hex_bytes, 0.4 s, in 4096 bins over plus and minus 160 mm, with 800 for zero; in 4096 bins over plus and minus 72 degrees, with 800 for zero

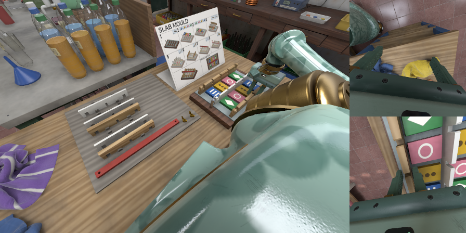R 351 411 425, 0 100 0, -66 0 75, 24. L -474 298 -424, -1 100 1, -98 -1 -22, 110. Base. Head -48 54. Camera 1311, 0 81 59, 100 0 0

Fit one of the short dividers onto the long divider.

9B99B05D2800800800C89800800800800800800000800800800800800
